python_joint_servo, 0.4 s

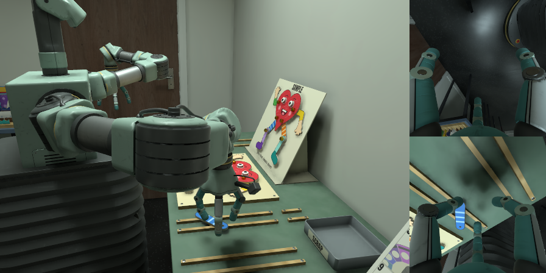R joints 107 68 -114 129 -119 95 26, 366 -323 52, 0 0 -100, -100 -9 0, 62, tips 0 -39 147, 33 19 147, -34 19 147. L joints 99 18 74 115 -61 -122 -3, 201 573 177, 0 0 -100, 0 -100 0, 142, tips 0 82 147, 71 -41 147, -71 -41 147. Torso joints 293. Base. Camera 118 -885 477, 33 89 -32, 94 -35 0
right.servo_j([1.859, 1.187, -1.988, 2.253, -2.085, 1.658, 0.451])
right.gripper.move(0.062)
right.move_thumb(0.000, -0.039, 0.147)
right.move_index(0.033, 0.019, 0.147)
right.move_middle(-0.034, 0.019, 0.147)
left.servo_j([1.724, 0.323, 1.284, 2.001, -1.066, -2.138, -0.053])
left.gripper.move(0.142)
left.move_thumb(0.000, 0.082, 0.147)
left.move_index(0.071, -0.041, 0.147)
left.move_middle(-0.071, -0.041, 0.147)
torso.move(0.293)
base.move(0.000, 0.000, 0.000)

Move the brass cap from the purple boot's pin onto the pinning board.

right.gripper.move(0.095)
right.move_thumb(0.000, -0.059, 0.150)
right.move_index(0.052, 0.030, 0.150)
right.move_middle(-0.053, 0.030, 0.150)
